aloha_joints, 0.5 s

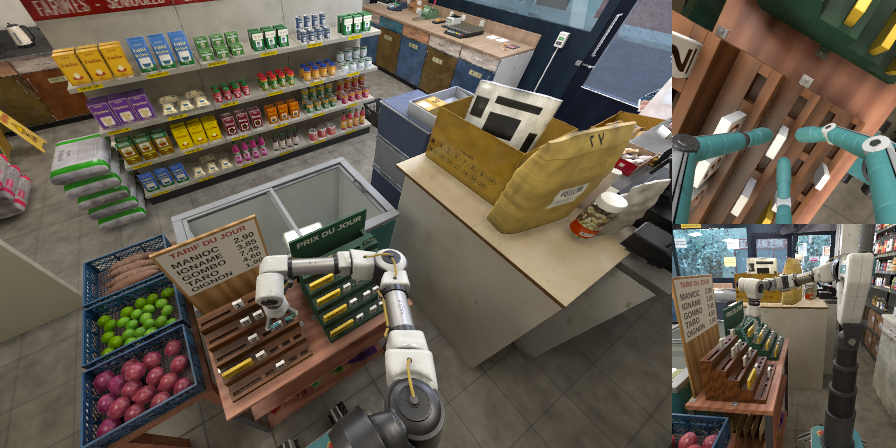R joints 74 37 -80 104 -109 91 66, 492 -71 184, 13 0 -99, -99 0 -13, 28, tips 0 -20 199, 18 10 200, -18 10 199. Torso joints 464. Base. Camera 46 -47 1186, 56 -33 -76, -51 -86 0
[1.292, 0.637, -1.394, 1.811, -1.909, 1.581, 1.146, 0.16, 0.000, -0.020, 0.199, 0.018, 0.010, 0.200, -0.018, 0.010, 0.199, 0.464, 0.000, 0.000, 0.000]

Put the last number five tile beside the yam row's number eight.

[1.225, 0.589, -1.431, 1.763, -1.986, 1.516, 1.160, 0.16, 0.000, -0.021, 0.199, 0.018, 0.011, 0.199, -0.018, 0.010, 0.199, 0.464, 0.000, 0.000, 0.000]
